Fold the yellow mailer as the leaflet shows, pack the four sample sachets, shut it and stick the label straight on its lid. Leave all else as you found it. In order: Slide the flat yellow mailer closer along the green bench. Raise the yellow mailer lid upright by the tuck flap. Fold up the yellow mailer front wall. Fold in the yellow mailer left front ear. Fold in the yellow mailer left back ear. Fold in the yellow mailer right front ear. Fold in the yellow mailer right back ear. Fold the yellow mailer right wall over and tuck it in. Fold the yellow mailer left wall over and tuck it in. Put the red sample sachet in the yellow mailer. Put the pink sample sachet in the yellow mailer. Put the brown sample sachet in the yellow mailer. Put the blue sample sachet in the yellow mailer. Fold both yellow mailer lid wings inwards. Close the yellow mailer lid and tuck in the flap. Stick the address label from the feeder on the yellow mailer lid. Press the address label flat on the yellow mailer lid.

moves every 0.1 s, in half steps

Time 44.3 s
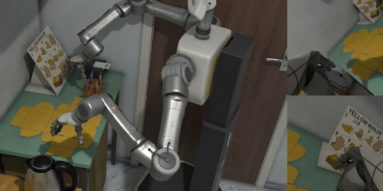C536 R436806701500600500411500545104t509490633i525612635m507613635r489613631e513712745 L450787564500600500589500455104t509510633i525388635m506387635r489387631e544771516

R503498501 L503498501
hold
Lr500511501
Lr499545493
Li501500500r499563468
Lr500552443
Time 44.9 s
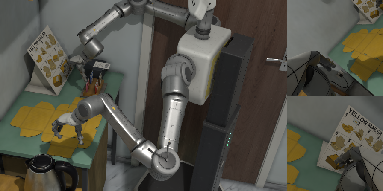C536 R436806701500600500411500545104t509490633i525612635m507613635r489613631e513712744 L450787564500600500589500455104t509510633i525388635m506387635r488434621e544771516

Lr500523450
Lr501504474
Lr501500493
hold
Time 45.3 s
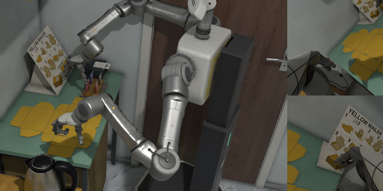C536 R436806701500600500411500545104t509490633i525612635m507613635r489613631e513712744 L450787564500600500589500455104t509510633i526388635m506387635r489457572e544771516

hold
Rr500489501
Rr499455493
Ri501500500r499437468
Rr500448443
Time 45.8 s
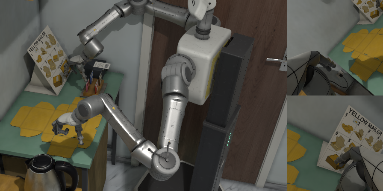C536 R436806701500600500411500545104t509490633i525612635m507613635r488555611e513712744 L450787564500600500589500455104t509510633i526388635m506387635r489457572e544771516

Rr500477450
Rr501496474
hold
Rr501500498
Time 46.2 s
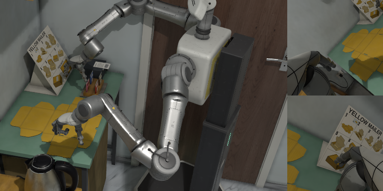C536 R436806701500600500411500545104t509490633i526612635m507613635r489543572e513712744 L450787564500600500589500455104t509510633i526388635m506387635r489457572e544771516

B496501503
B487503509
B475507519
B462510528
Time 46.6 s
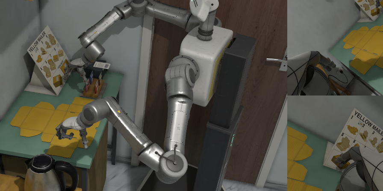C536 R439806692501600500409501542104t509490633i526612635m507613635r489543571e514712739 L457787555501600499591499458104t509510633i526388635m506387635r489457572e551771511

B451512536
B442514542
B437515546
B435515548
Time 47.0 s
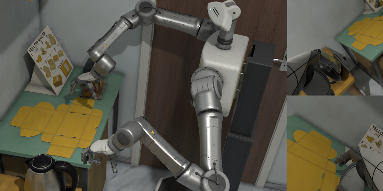C536 R454805656500600500405500531104t509490633i526612635m507613635r489543571e522712714 L489787523500600500595500469104t509510633i526388635m506387635r489457572e585771492

B436515547
B440514544
B447513539
B457511532
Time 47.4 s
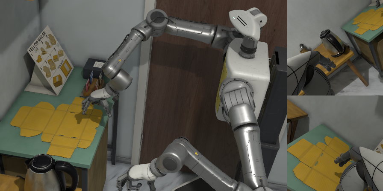C536 R473805624500600500402500519104t509490633i526612635m507613635r489543571e534713689 L524787496500600500598500481104t509510633i526388635m506387635r489457572e624771476

B469508523
B482505514
hold
hold
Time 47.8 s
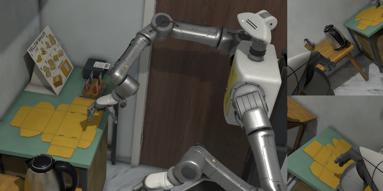C536 R479806615500600500401500516104t509490633i526612635m507613635r489543571e539713680 L534787489500600500599500484104t509510633i526388635m506387635r489457572e638771472

hold
hold
hold
hold
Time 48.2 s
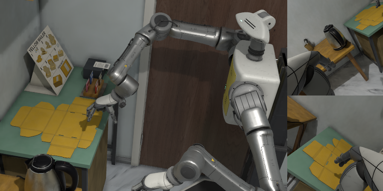C536 R479805615500600500401500516104t509490633i526612635m507613635r489543571e539712680 L534787489500600500599500484104t509510633i526388635m506387635r489457572e638771472

hold
hold
hold
hold
hold
